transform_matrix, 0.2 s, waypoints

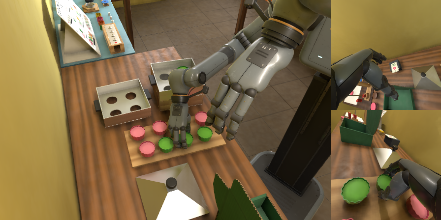R 462 -304 38, -1 28 -96, 90 42 11, 50, tips 17 14 124, 27 80 125, 6 80 124, -13 40 64. L 602 -79 471, 0 0 -100, -100 0 0, 96, tips 17 13 122, 29 -106 123, 6 -107 125, -18 -107 121. Base. Camera 948 88 840, -48 -49 -72, -72 70 0
right matrix: -0.439 0.899 -0.012 0.462 0.861 0.424 0.281 -0.304 0.257 0.112 -0.960 0.038; gripper: 0.050; thumb: 0.017 0.014 0.124; index: 0.027 0.080 0.125; middle: 0.006 0.080 0.124; ring: -0.013 0.040 0.064
left matrix: 0.000 -1.000 0.000 0.602 -1.000 0.000 0.000 -0.079 0.000 0.000 -1.000 0.471; gripper: 0.096; thumb: 0.017 0.013 0.122; index: 0.029 -0.106 0.123; middle: 0.006 -0.107 0.125; ring: -0.018 -0.107 0.121
base: 0.000 0.000 0.000

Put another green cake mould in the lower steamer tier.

right matrix: -0.439 0.899 -0.012 0.459 0.861 0.424 0.281 -0.305 0.257 0.113 -0.960 0.075; gripper: 0.035; thumb: 0.018 0.027 0.123; index: 0.026 0.071 0.124; middle: 0.006 0.072 0.123; ring: -0.013 0.040 0.060
left matrix: 0.000 -1.000 0.000 0.601 -1.000 0.000 0.000 -0.079 0.000 0.000 -1.000 0.472
base: -0.001 0.000 -0.001
